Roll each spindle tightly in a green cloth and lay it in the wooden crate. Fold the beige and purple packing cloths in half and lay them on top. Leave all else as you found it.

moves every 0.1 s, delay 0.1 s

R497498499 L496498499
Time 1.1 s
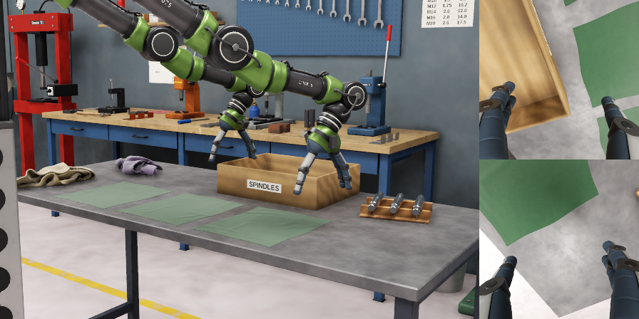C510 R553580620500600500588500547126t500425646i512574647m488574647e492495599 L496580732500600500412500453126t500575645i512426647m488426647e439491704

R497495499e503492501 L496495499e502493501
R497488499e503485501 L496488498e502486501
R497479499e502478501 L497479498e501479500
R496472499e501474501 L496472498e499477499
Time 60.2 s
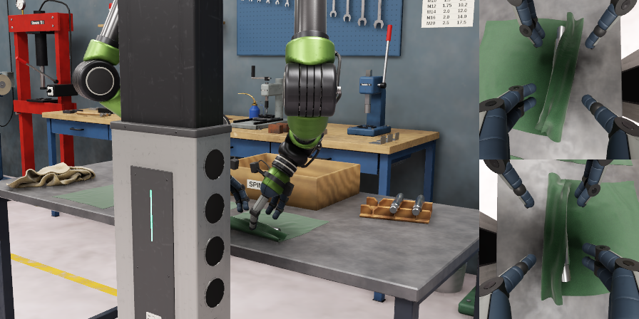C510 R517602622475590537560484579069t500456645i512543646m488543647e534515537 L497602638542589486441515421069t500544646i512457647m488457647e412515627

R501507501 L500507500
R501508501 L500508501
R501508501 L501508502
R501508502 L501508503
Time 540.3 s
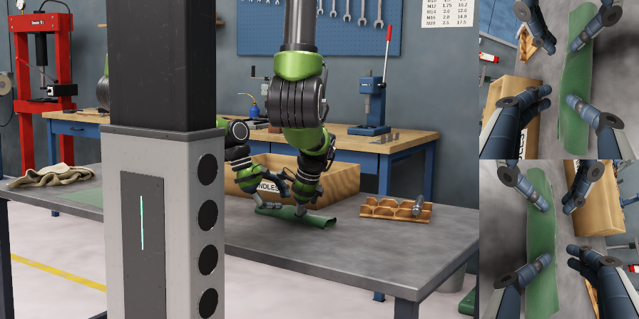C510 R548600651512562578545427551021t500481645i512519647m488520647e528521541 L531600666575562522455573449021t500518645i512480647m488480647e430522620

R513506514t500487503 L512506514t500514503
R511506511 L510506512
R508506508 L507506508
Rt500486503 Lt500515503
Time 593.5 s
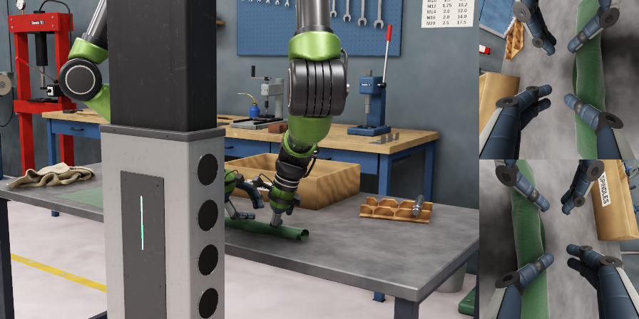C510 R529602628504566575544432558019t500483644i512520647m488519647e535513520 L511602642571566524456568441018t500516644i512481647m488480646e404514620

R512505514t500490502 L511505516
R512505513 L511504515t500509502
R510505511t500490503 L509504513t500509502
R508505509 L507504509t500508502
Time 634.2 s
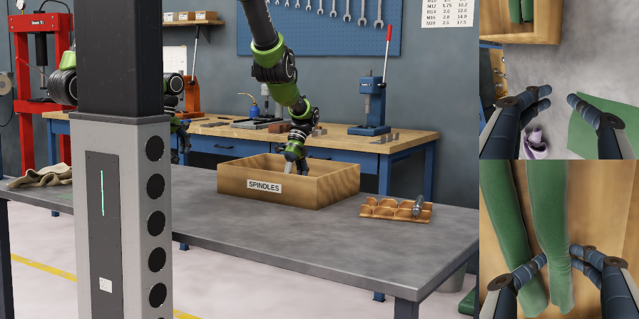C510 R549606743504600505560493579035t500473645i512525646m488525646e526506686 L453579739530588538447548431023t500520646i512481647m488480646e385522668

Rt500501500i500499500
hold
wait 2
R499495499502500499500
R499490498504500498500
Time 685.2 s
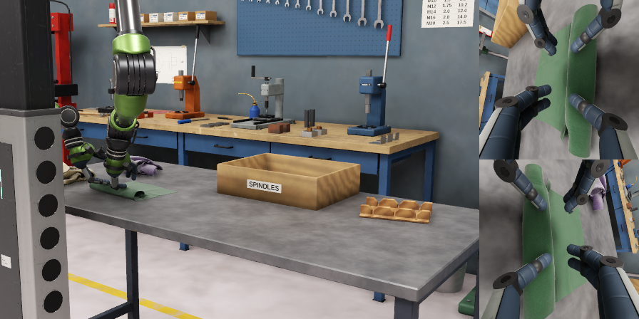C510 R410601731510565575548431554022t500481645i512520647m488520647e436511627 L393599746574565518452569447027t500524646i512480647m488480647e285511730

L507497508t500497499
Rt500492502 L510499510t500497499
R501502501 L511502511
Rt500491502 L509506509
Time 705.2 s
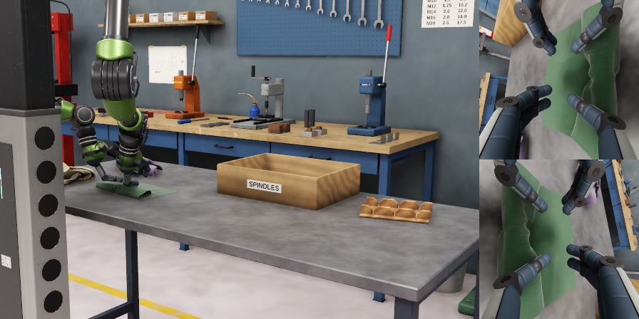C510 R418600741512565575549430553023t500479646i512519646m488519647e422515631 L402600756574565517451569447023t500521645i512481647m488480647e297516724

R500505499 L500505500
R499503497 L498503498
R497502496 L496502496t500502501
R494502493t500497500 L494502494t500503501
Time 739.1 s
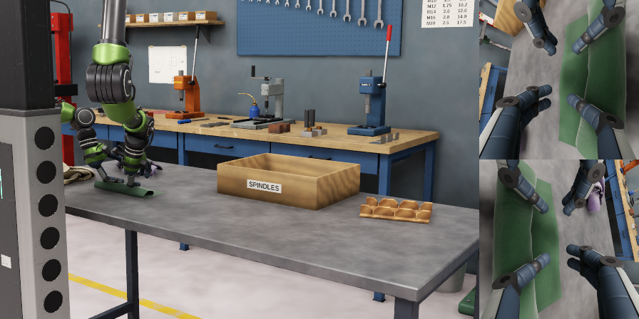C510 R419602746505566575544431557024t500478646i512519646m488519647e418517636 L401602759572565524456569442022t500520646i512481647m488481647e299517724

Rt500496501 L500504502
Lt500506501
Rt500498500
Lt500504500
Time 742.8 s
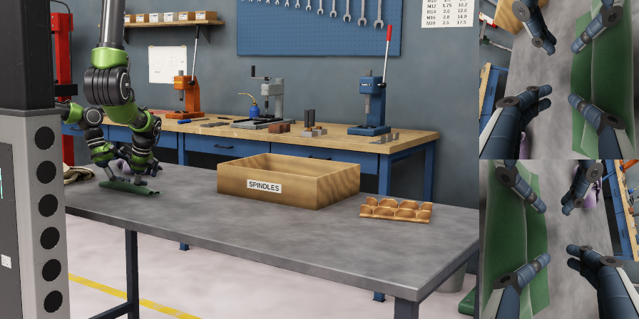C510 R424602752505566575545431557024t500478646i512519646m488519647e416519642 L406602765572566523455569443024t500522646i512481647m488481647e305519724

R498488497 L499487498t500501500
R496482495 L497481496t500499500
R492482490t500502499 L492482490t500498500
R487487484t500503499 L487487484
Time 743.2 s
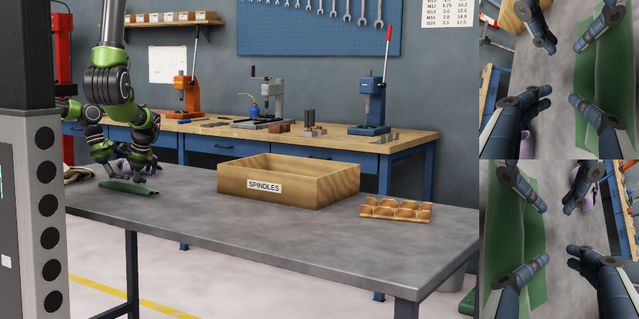C510 R423599751505565575544431557026t500476646i512519646m488519647e416518640 L406599765572565523456569443025t500523646i512481647m488481647e303518724

R484495479t500503500 L483495479
R483501478 L483501478
R487503483 L486503483
R492503489
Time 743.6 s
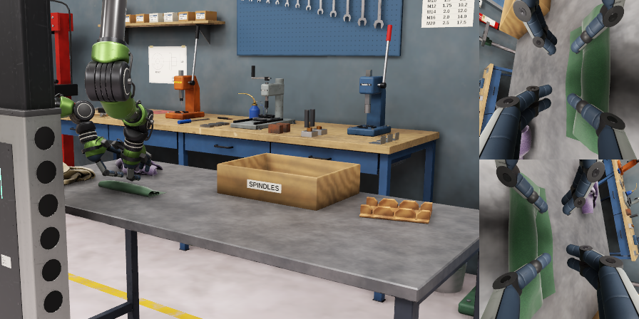C510 R418596745506565576544430557023t500479646i512519646m488519647e418516633 L401597758572565524456569443023t500521646i512481647m488481647e296515723

L497502496
R499501499
hold
L500500500
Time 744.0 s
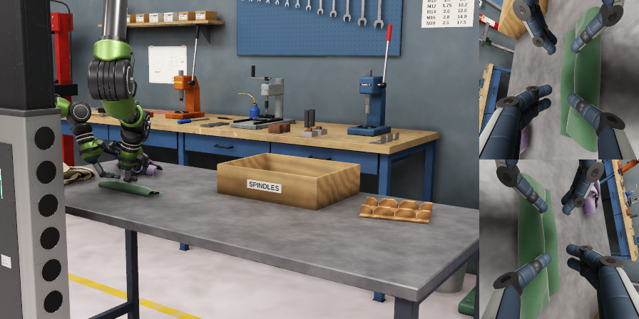C510 R417597743506565576544430557023t500480646i512519646m488519647e420515631 L399597757572565524456569443023t500521646i512481647m488481647e294514724

R500501500 L499501500
R499504499 L499504499
R499508499 L499508499
R499510499 L500510499
R499510500 L500510499
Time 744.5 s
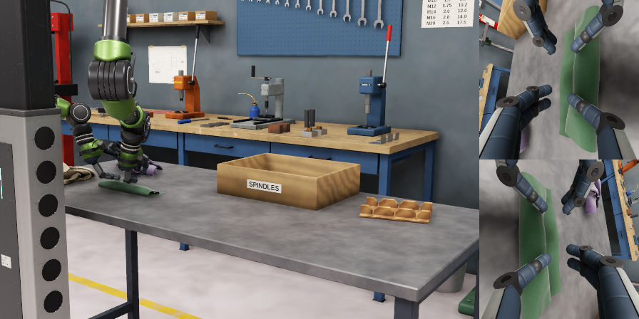C510 R417598742506565576544430557023t500480646i512519646m488519647e420515631 L399598757572565524456569443023t500521646i512481647m488481647e294514724

R500508500 L500508500
R500506501 L500506500
R502504502 L501504503t500502500
R504503505t500496501 L503503505
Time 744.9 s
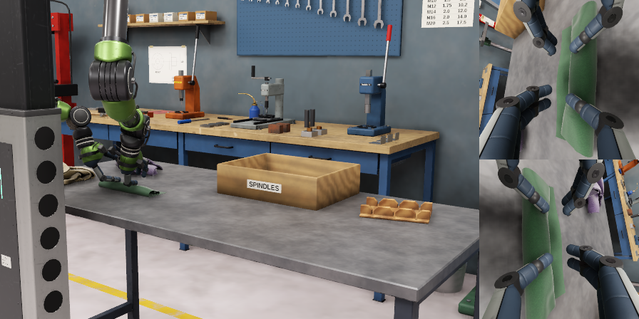C510 R417601743505565576544430556020t500482645i512519646m488519647e420515632 L399601757572565524456570443020t500518645i512481647m488481647e295515724

R508503509t500495501 L507503509t500505501
R511503512t500494501 L510503513
R512504515t500493501 L512503516t500506501
R513504516 L513504517t500507502
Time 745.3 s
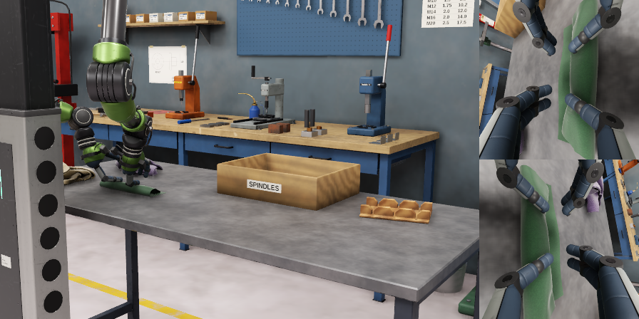C510 R418601744505565576544430556019t500483645i512519646m488519647e419516635 L400601758572565524456570443019t500517645i512481647m488481647e297516724

R513504516t500493502 L513504517
R514505516t500492502 L513505517t500508502
R513505516 L513505517
R513505515t500492502 L512505516t500508502
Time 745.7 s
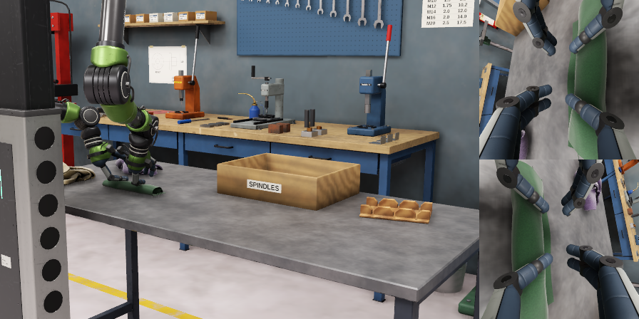C510 R422601750505565576544431557020t500482645i512519646m488519647e416518640 L405602764572565523456569443020t500518645i512481647m488481647e303518724

R511505513t500492502 L510504514t500508502
R508504509t500492502 L507504510t500508502
R505504505t500492502
L502504503
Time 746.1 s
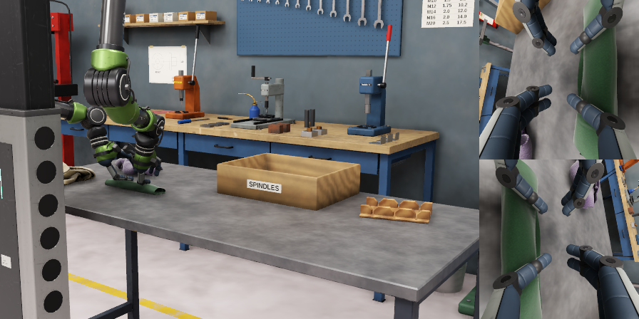C510 R426602755505566575545431557022t500480645i512519646m488519647e415520645 L408602768572566523455569443022t500521646i512481647m488481647e308520725

hold
R500504499
Rt500495501 Lt500504500
hold
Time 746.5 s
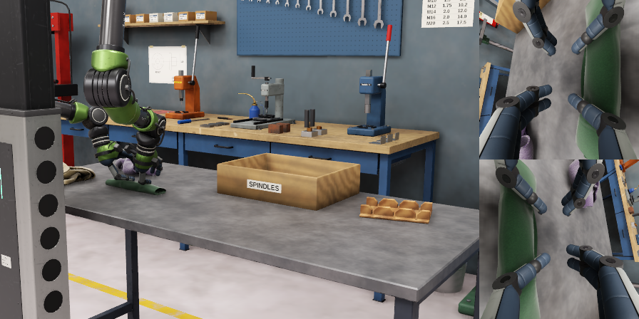C510 R427602756505566575545431557024t500478646i512519646m488519647e415520646 L409602769572566523455569443024t500522646i512481647m488481647e309520725

R500501499t500496501 L499500500t500503500
R500495499 L499495500
R499489497t500497500 L498489498
R497483496 L497483496
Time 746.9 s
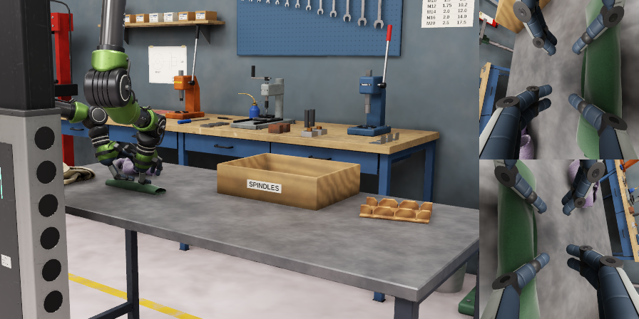C510 R427601755505566575545431557026t500476647i512519646m488519647e415520646 L409601769572566523455569443026t500524646i512481647m488481647e309520725

R493482491t500502499 L493482491t500498500
R489487486t500504499 L489486486t500496500
R487494482t500504499 L486494483
R486501481 L486501482
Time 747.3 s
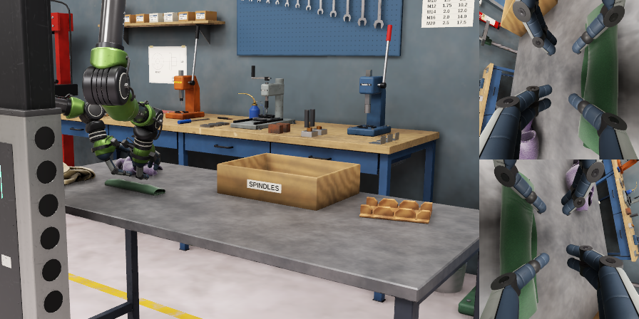C510 R425597753505565576544431557026t500476646i512519646m488519647e415519641 L407597767572565524456569443025t500523646i512481647m488481647e305519723

R489503486 L489504486
Rt500501500
R497502497 L497502496
hold
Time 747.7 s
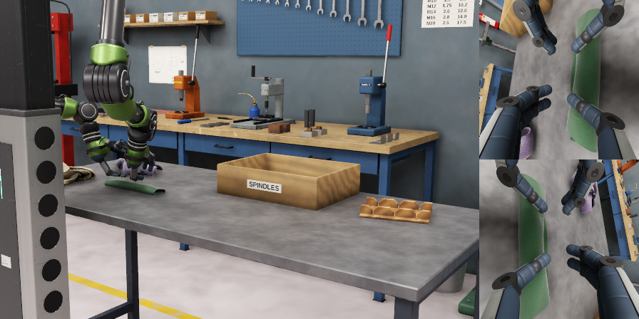C510 R421597748506565576544430557023t500479645i512519646m488519647e417517636 L403597762572565524456570443023t500521646i512481647m488481647e300517723

hold
L500500500
R500501500 L500501500
R500504500 L500504500
R500507500 L500507500
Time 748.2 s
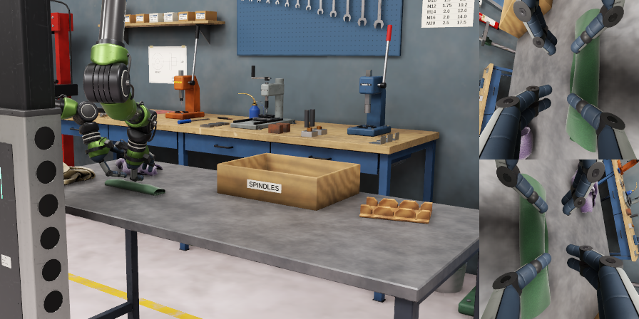C510 R421597748505565576544430557023t500479645i512519646m488519647e417517636 L403597762572565524456569443023t500521646i512481647m488481647e300517723

R500510500 L500510500
R500510500 L500510500
R500508500 L500508500
R501505501 L501506501
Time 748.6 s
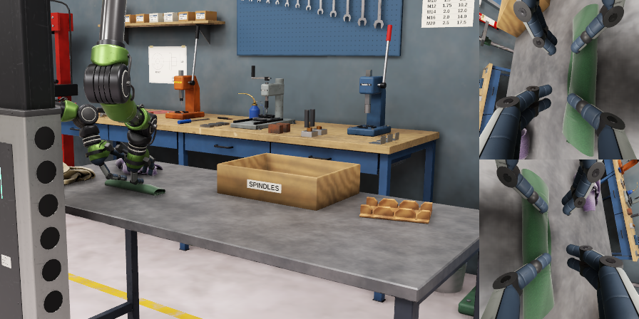C510 R421600748506565576544430557022t500480645i512519646m488519647e417517637 L404600762572565524456570443022t500520646i512481647m488481647e300517723

R502504502 L502504503t500501500
R504503505t500497501 L504503505t500503500
R507503509t500496501 L507503509
R510503513t500495501 L510503513t500505501
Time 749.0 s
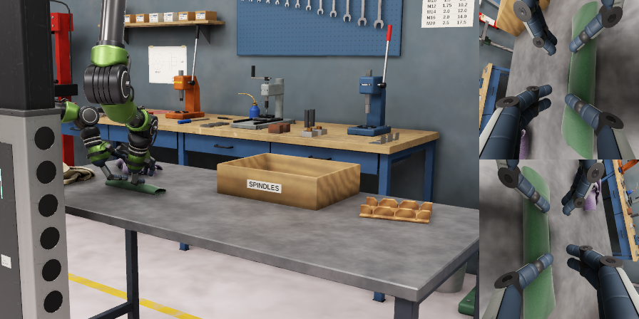C510 R422601749505565576544430556019t500483645i512519646m488519647e417518638 L404601763572565524456569443019t500517644i512481647m488481647e302518724

R513504515t500494502 L512503516t500506502
R513504517t500493502 L512504517
R513504516 L513504517t500507502
R513505516t500492502 L512505516t500507502
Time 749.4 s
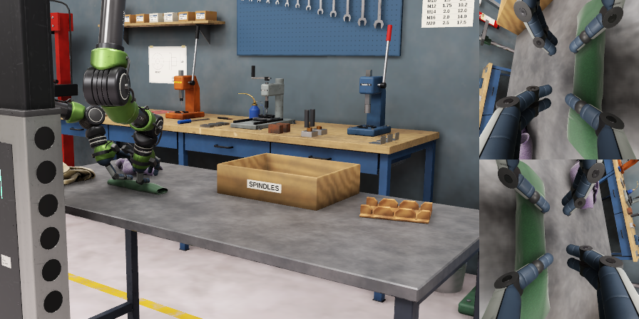C510 R426601754505565576544431557020t500483645i512519646m488519647e415519643 L408601768572565523456569443019t500518645i512481647m488481647e307519724

R513505516 L513505516t500508502
R513505515t500491502 L512505516t500508502
R511505513 L510505513t500508502
R508505510t500492502 L507505510t500508502
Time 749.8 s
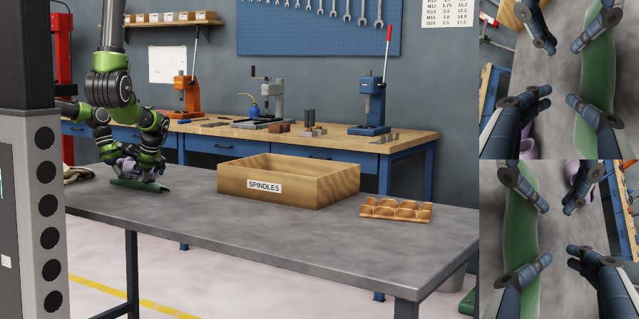C510 R430602759505565575544431557022t500480645i512519646m488519647e415521649 L412602773572566523456569443021t500519645i512481647m488481647e312521726

R504504505t500492502 Lt500508501
L501504502
Rt500494501
hold
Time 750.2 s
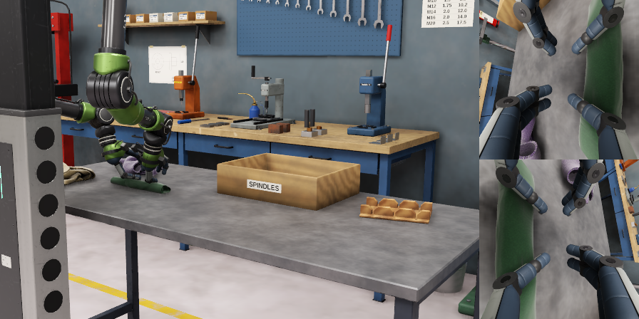C510 R431602761505566575545431557025t500478646i512519646m488519647e415522652 L414602775572566523455569443024t500522646i512481647m488481647e315522728

Rt500496500 Lt500505501
hold
R500501499 L499501500t500504501
R500495499t500496500 L499495500
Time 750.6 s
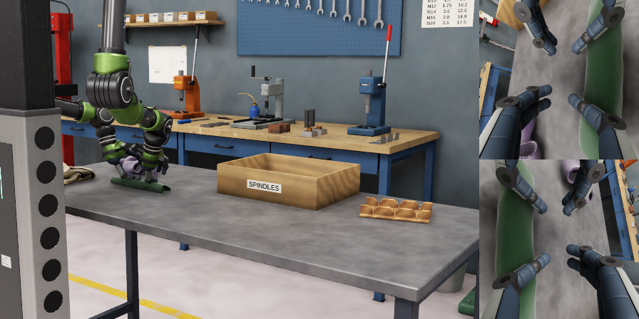C510 R431602761505566575545431557024t500478646i512519646m488519647e415522652 L414602775571566523455568442024t500522646i512481647m488481647e315522728

R499489498 L498489498
R497483496t500498500 L497483496t500502500
R493482492t500502500 L493482491t500498500
R489487486t500504499 L489487486t500496499
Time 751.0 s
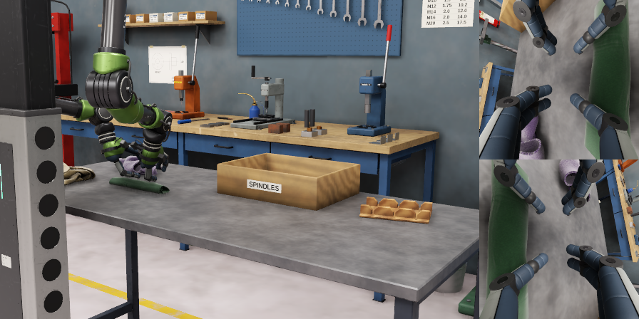C510 R431599761505565575544431557027t500475646i512519646m488519647e415522650 L413599775572566523456569443027t500525646i512481647m488481647e314522727

R487494483t500504499 L487494483t500496499
R486501482 L486501482t500497499
R489503486t500502500 L489503486
R493503491 L493503491
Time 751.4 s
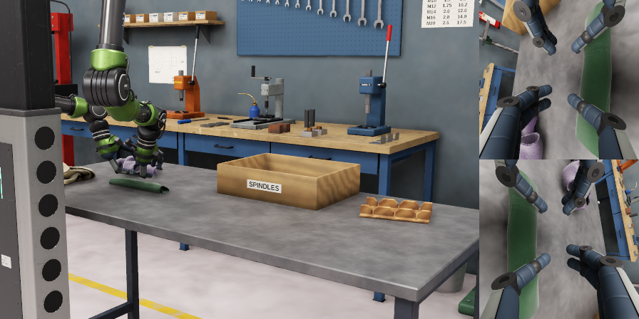C510 R427597756506565576544431557024t500478645i512519646m488519647e415520645 L409597770572565524456569443023t500521646i512481647m488481647e308520724

hold
hold
hold
R499504498 L498504498
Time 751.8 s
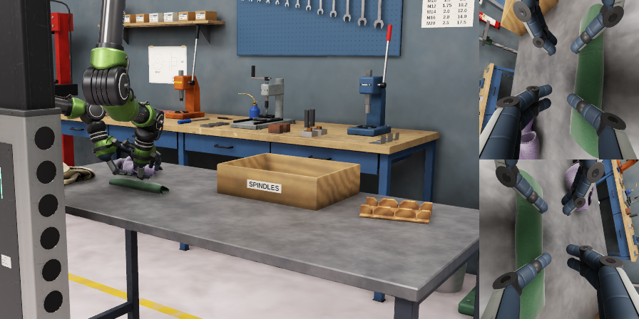C510 R426597754506565576544430557023t500480645i512519646m488519647e415519642 L408597768572565524456570443023t500521645i512481647m488481647e306519724

R497508496 L497507497
R496510495 L496510496
R497510496 L497510496
R498508497 L498509497
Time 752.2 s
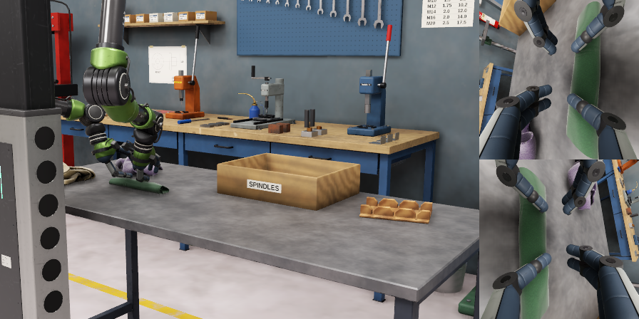C510 R425599753506565576544430557022t500480645i512519646m488519647e415519642 L407599767572565524456570443023t500521645i512481647m488481647e306519724

R499506499 L500506499
R501504502t500498501 L502504502
R504504505t500496501 L504504505t500504502
R508504510t500494502 L507504509t500506502
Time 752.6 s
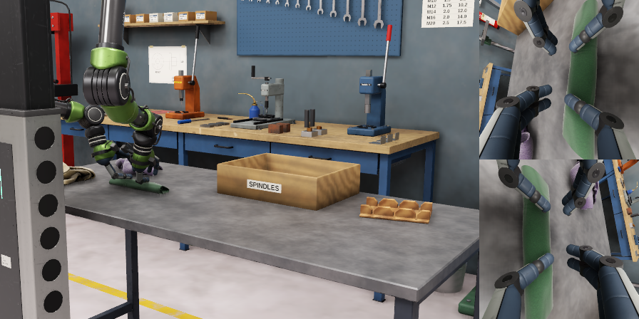C510 R425601753506565576544430557018t500484644i512519646m488519647e415519642 L407601767572565524456570443018t500517644i512481647m488481647e306519724

R511504513t500493502 L510504513
R513504516t500492502 L512504516t500508503
R513504516t500491503 L513504517t500509503
R513504516t500490503 L512504516t500510503
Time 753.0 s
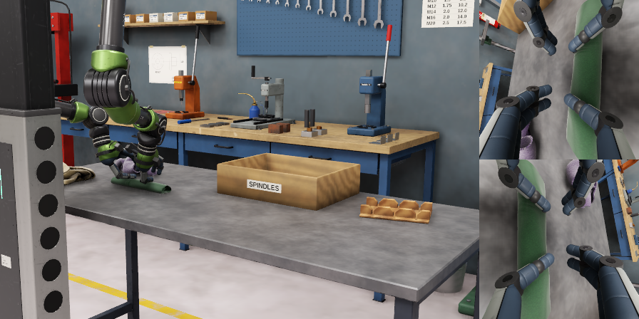C510 R428601757505565576544430556018t500484644i512519646m488519647e415521646 L411601771572565524456570443018t500516644i512481647m488481647e310520725

R513504515t500490503 L512505516t500510503
R513505516t500489503 L512505516t500511502
R513506516 L513506516t500511502
R511506514t500489502 L511506514t500511502
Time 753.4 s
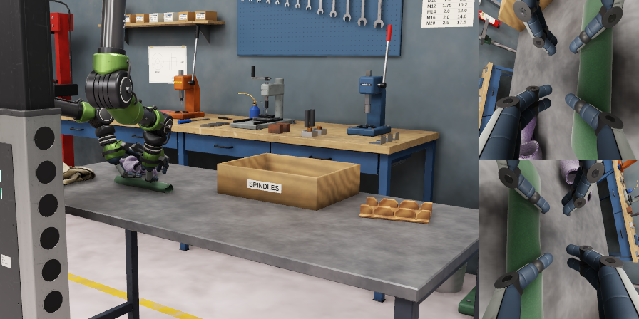C510 R432601762505565576544431557020t500482645i512519646m488519647e415522652 L414601776572565523456569443020t500518645i512481647m488481647e315522728

R509506511t500489502 L508506512t500511502
R506506506t500488502 Lt500511502
L501505503t500511502
R500505500
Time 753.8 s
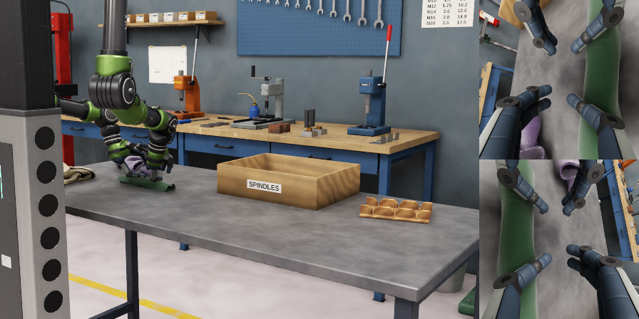C510 R435602766505566575545431557022t500480645i512519646m488519647e416523657 L418602780572566523456569443022t500521646i512481647m488481647e319523730

hold
Rt500490502
hold
hold
hold
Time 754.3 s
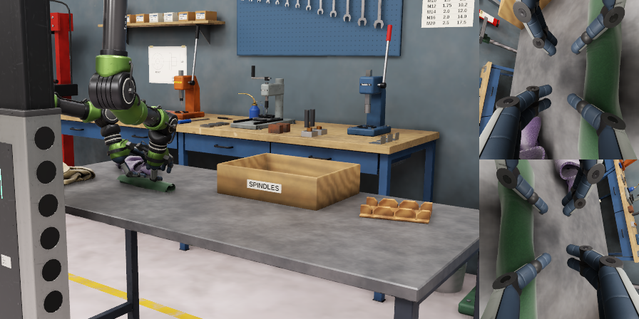C510 R435601766505566575545431557023t500479646i512519646m488519647e416523657 L418602780572566523455569443023t500521646i512481647m488481647e320523730

R500500499 L498500499
R500495498 L498494499
R498488497 L497488497t500508501
R496484494t500494501 L495483495t500505501
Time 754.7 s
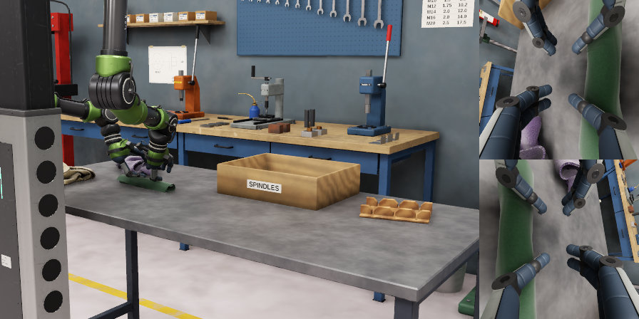C510 R435601766505566575545431557026t500476646i512519646m488519647e416523657 L417601780572566523455569442026t500524646i512481647m488481647e319523730

R492484490t500499500 L492484490t500498500
R488489485t500507499 L488489485t500493499
R486497482t500508498 L486497482t500492499
R486502483t500507498 L487502483t500494499
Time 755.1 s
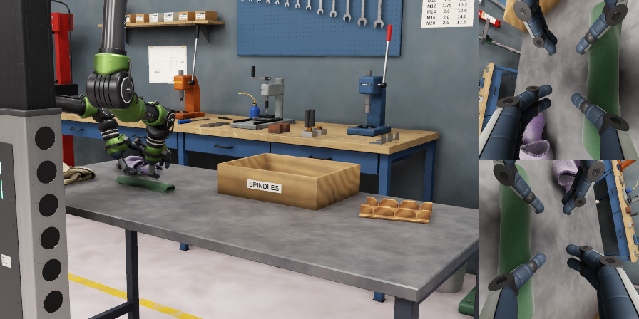C510 R433597763505565575544431557030t500472647i512519646m488519647e415522652 L415597777572565523456569443028t500526647i512481647m488481647e315522727

R490504487t500504499 L490504488t500497499
hold
hold
hold
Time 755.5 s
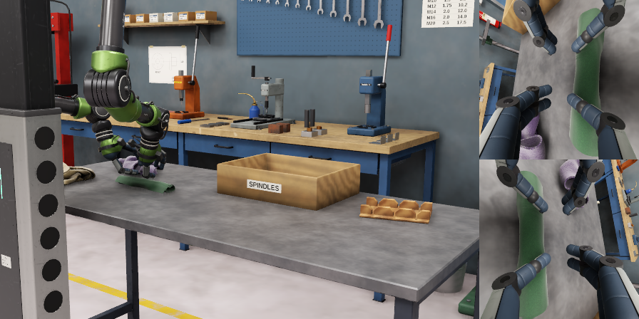C510 R429597759506565576544430557023t500479645i512519646m488519647e415521647 L412597773572565524456569443022t500521646i512481647m488481647e311521725

R500500500
L500500499
R500502500 L500502499
R500505500500501500500 L501505500500501500500
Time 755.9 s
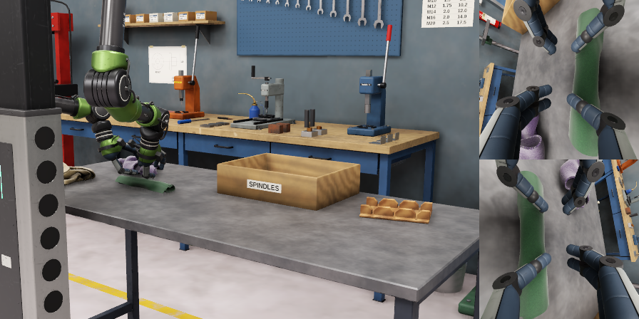C510 R429597759506565576544430557023t500479645i512519646m488519647e415521647 L412597773572565524456569443022t500520645i512481647m488481647e311521725

R501508501 L501508501
R501509501 L501509502
R501509501 L500509501
R500507500 L500507500
